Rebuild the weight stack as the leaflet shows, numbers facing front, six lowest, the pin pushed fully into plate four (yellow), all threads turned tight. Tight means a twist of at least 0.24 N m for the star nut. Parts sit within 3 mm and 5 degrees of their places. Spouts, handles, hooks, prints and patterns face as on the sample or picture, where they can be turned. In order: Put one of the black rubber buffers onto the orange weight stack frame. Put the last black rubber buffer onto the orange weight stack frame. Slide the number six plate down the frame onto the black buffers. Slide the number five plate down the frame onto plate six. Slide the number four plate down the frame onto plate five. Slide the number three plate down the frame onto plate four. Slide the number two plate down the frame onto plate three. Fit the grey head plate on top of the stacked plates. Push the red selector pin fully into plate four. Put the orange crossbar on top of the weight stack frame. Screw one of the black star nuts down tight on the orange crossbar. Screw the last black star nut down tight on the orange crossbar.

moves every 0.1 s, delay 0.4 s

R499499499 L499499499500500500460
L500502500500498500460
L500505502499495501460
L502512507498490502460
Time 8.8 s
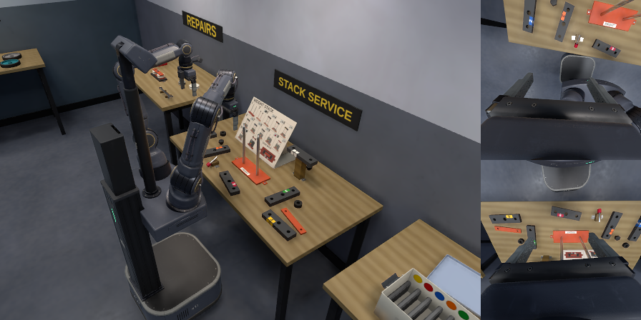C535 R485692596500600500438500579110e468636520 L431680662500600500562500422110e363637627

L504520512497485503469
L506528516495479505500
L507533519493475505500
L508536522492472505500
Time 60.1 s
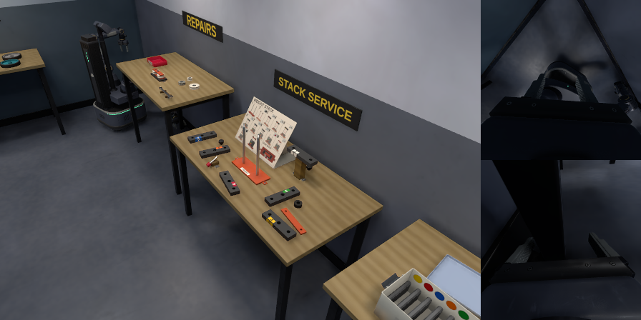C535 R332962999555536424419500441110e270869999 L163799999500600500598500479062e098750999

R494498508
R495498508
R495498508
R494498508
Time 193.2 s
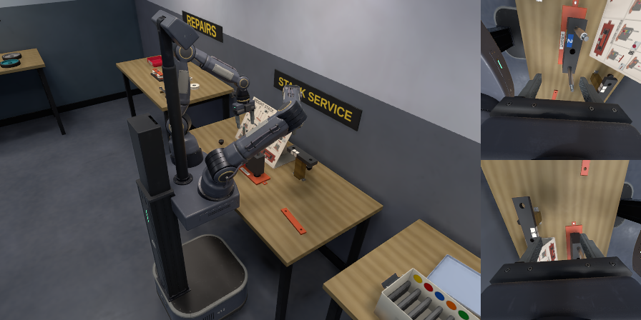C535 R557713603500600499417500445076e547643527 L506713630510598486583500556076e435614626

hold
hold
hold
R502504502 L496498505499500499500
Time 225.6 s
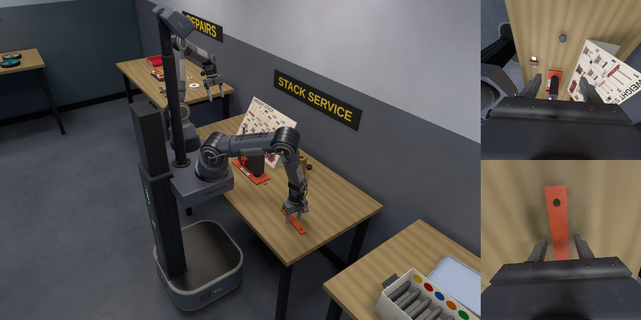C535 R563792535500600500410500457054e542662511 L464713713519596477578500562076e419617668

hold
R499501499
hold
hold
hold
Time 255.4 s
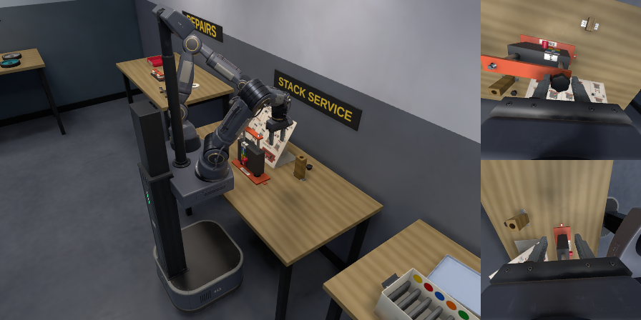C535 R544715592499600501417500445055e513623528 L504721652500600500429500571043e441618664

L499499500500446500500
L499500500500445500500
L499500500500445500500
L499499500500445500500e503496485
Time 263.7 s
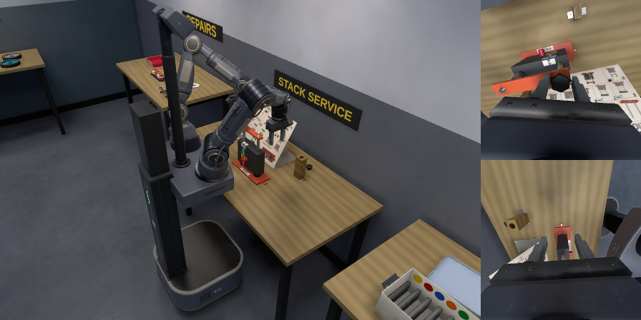C535 R544715592499600501417500445055e513623528 L504722652500600500463500593043e441620667

L499499500500446500500
L499499500500444500500
L499500499500444500500
L499500499500446500500
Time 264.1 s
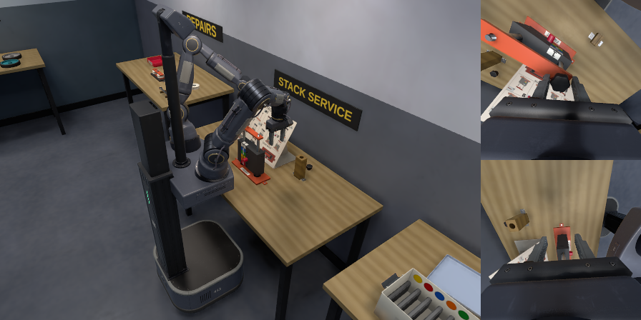C535 R544715592499600501417500445055e513623528 L504722651500600500408500538043e441618661

L499499500500446500500e502497486
L499499500500446499500
L499499500500444499500
L498500500499445500500
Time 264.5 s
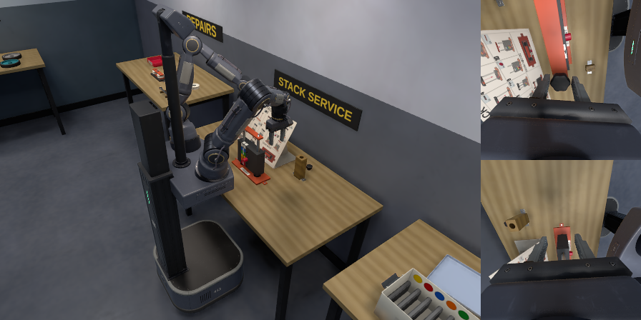C535 R544715592499600501417500445055e513623528 L504722651500600500409500460043e442616657

L499500500499444500500
L499499500500446500500e504498483
L499499500500445500500
L499499499500446500500
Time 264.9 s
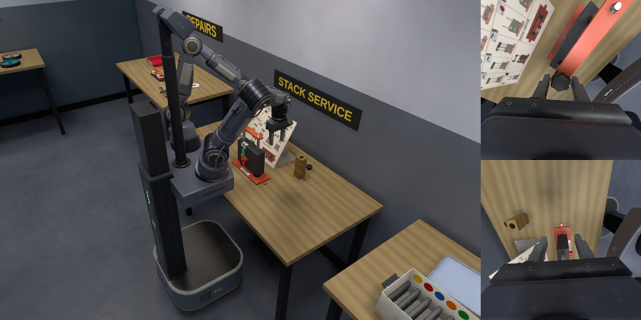C535 R544715592499600501417500445055e513623528 L504722651500600500465500406043e442615651

L499500500500446500500
L499500500500446500500
L499500500500445500500
L499499500500444500500e505501477
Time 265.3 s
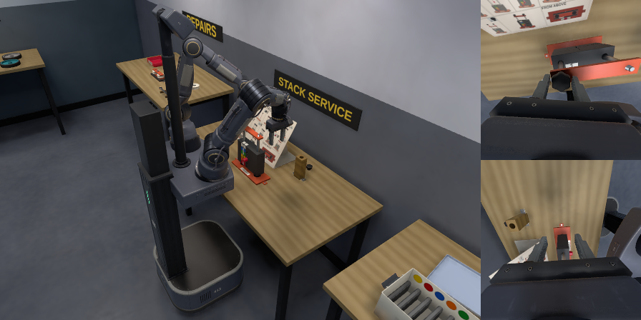C535 R544715592499600501417500445055e513623528 L504722651500600500552500414043e443614643

L498499500500446500500
L499499500500445500500
L499500500500445500500
L499500500500445500500
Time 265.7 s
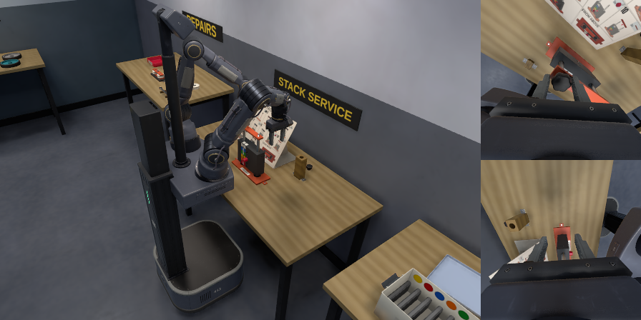C535 R544715592499600501417500445055e513623528 L504722651500600500594500467043e445614638

L498500500500445500500
L498500500500446499500e508508471
L498500500500446499500
L499499500500445500500
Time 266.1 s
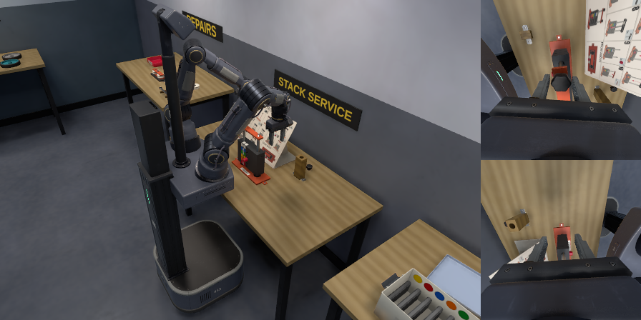C535 R544715592499600501417500445055e513623528 L504722651500600500589500546043e447615628

L499499500500449500500
L499499500500467500500
L499500500500488500500
hold
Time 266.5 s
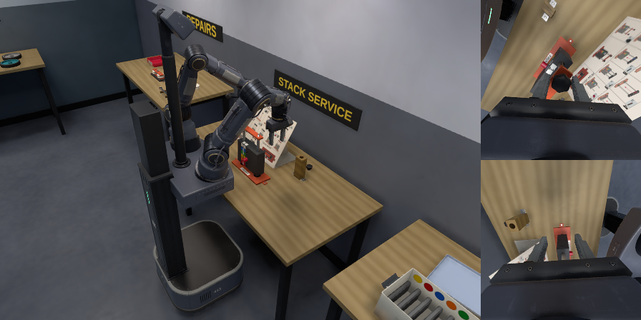C535 R544715592499600501417500445055e513623528 L504722651500600500521500598043e451619613

hold
L498499500500501500487
hold
L498499500500500500500
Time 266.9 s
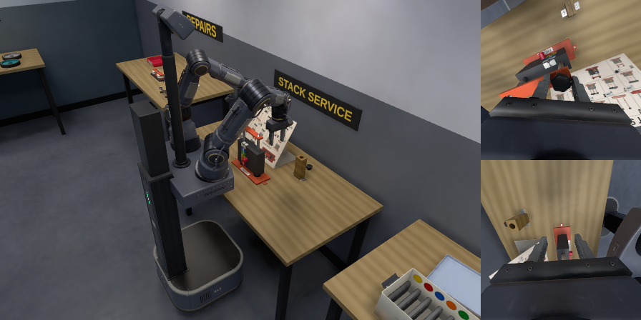C535 R544715592499600501417500445055e513623528 L504722651500600500491500600043e453621609

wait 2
L499500500
L499500500500504500500
L499500500500522500494
L499500500500542500500
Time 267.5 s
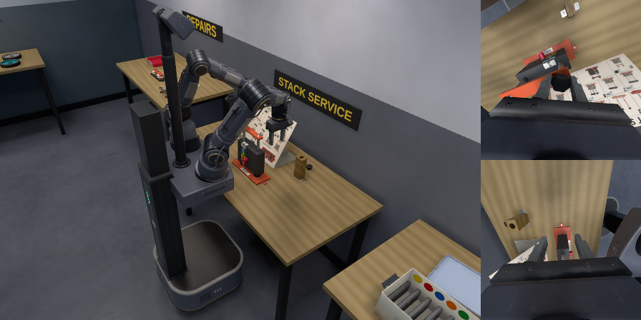C535 R544715592499600501417500445055e513623528 L504722651500600500491500600034e453621609

L499500500500554500500
L499500500500556500500
L499500499500556500500
L499500499500555500500
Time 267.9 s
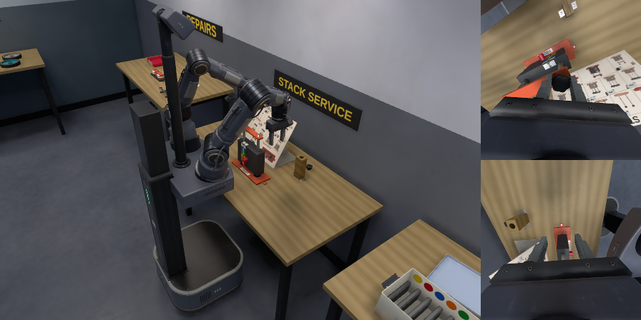C535 R544715592499600501417500445055e513623528 L504722651500600500503500600034e452620611

L499500499500555500500
L498500499499555500500
L498500498499556500500
L498500498499555500500
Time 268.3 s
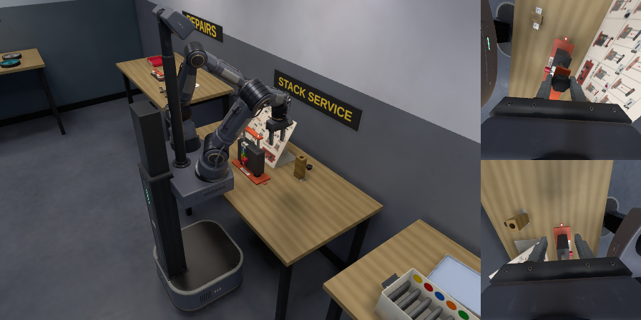C535 R544715592499600501417500445055e513623528 L504722652500600501579500561034e448616625

L498500498500555500500
L497500498500555500500
L497500498499555500500
L497500499499555501500e498501516
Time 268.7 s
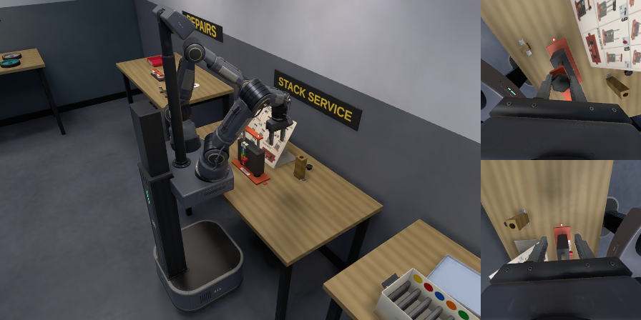C535 R544715592499600501417500445055e513623528 L505722652500600501599500484034e445614636

L497500499500555501500
L496500499500556501500
L496500499500555501500
L496500500500555501500
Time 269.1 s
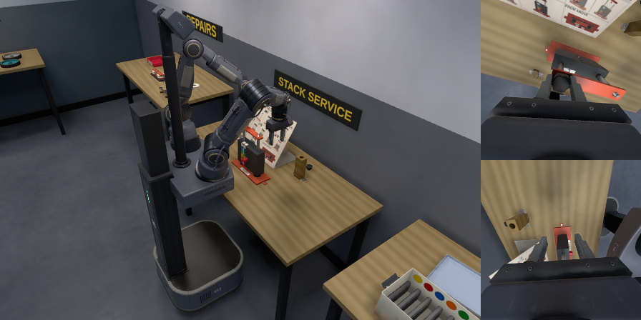C535 R544715592499600501417500445055e513623528 L505722652501600501565500424034e444614642

L496500500501555501500
L496500500501555501500
L496500500501556500500
L497500501501555500500
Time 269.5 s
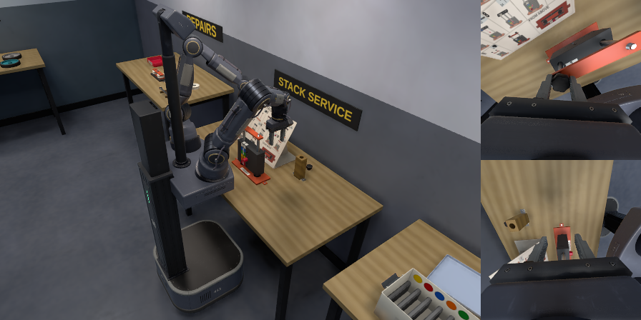C535 R544715592499600501417500445055e513623528 L505722651501600500491500400034e443615649

L497500501501554500500
L497500501501555500500e500502509
L497500501501555500500
L498500501501555500500
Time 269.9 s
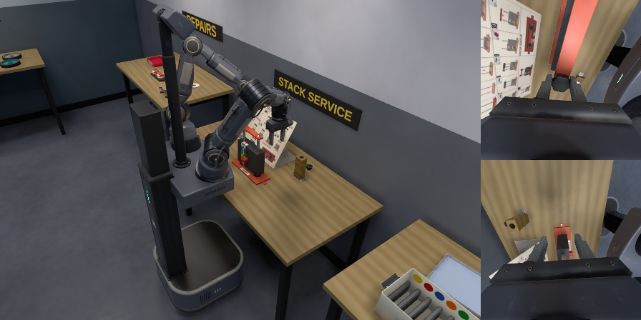C535 R544715592499600501417500445055e513623528 L505722651500600499422500437034e442616655

L498500501500556500500
L498500501500554500500
L498500501500545500500
L499500501500532500500
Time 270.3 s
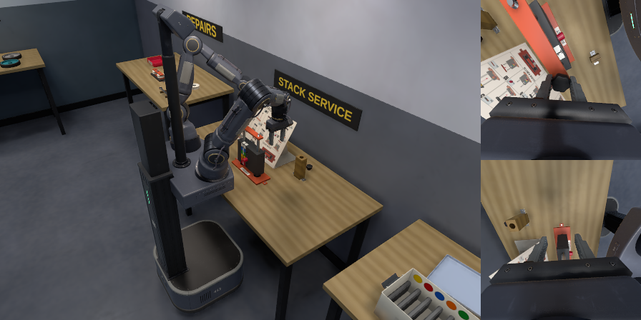C535 R544715592499600501417500445055e513623528 L505722651500600500401500511034e442617659

L499500501500523500500
L499500501500517500500
L499500501500511499500
hold
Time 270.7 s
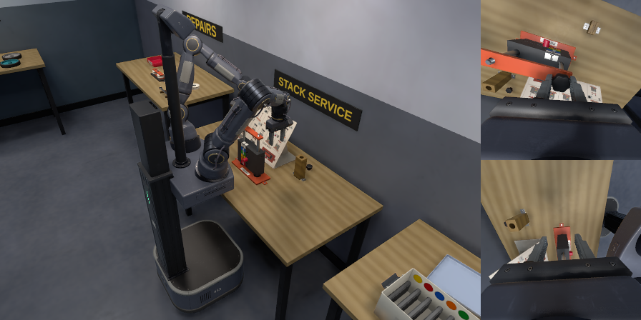C535 R544715592499600501417500445055e513623528 L504722651500600500434500575034e441619664

hold
L498500500500502500522
hold
hold
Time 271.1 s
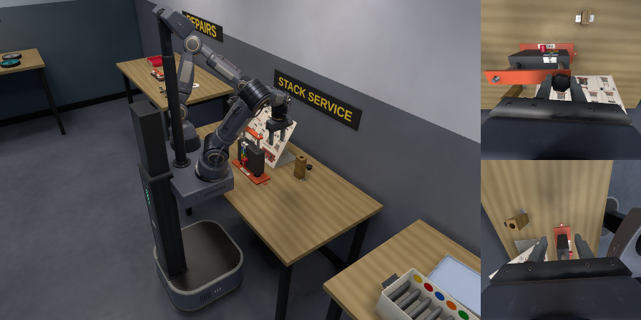C535 R544715592499600501417500445055e513623528 L504722651500600500454500589034e441619666

hold
hold
L499499500
hold
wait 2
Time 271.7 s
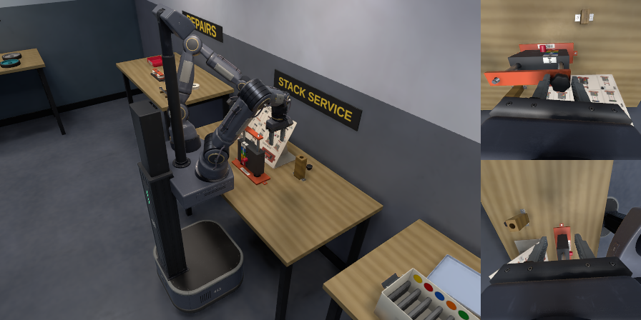C535 R544715592499600501417500445055e513623528 L504722651500600500455500589056e441619666

hold
hold
L500499499
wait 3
R503501503500501500500 L499493500
R509503509500503500500 L499485500
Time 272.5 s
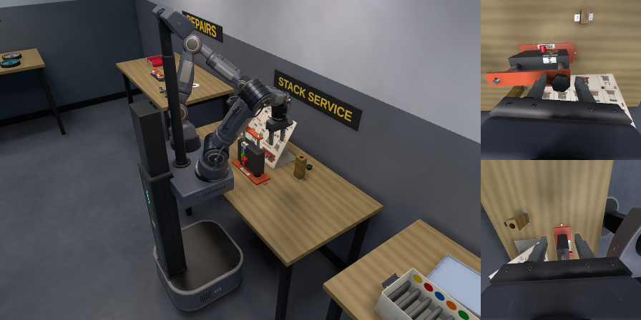C535 R544715592499600501417500445055e513623528 L504722651500600500456500590056e441619666

R518506517500507500500 L499475500
R526509525500509500500 L497470500
R533512531500511500500 L493474501
R535514534500512499500 L487485503
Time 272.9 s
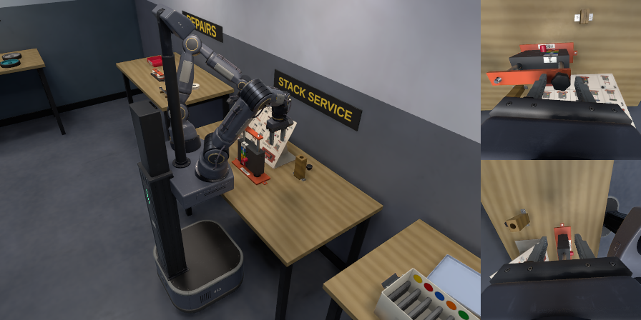C535 R545715593499600501416499446055e516624529 L504719651500600500456500590056e439619666

R537516536500513499500 L474490507
R536517535500512499500e532529533 L462491510
R535518534500511499500 L452492512
R535520534500511499500 L447495513
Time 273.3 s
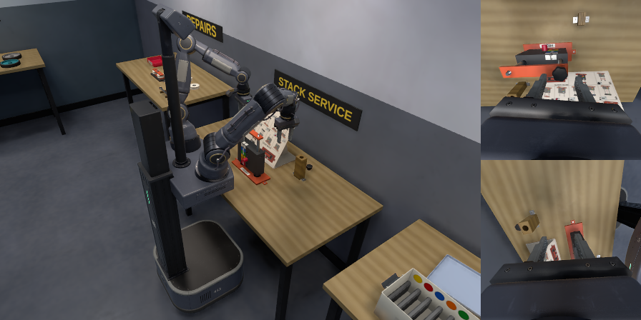C535 R557720604498600501409499458055e526630535 L503710652500600500456500590056e434617665

R534524533500511499500 L446498514
R533528531500512499500 L446501514
R530533526501512499500 L450505513
R528539523501512499500 L454508512
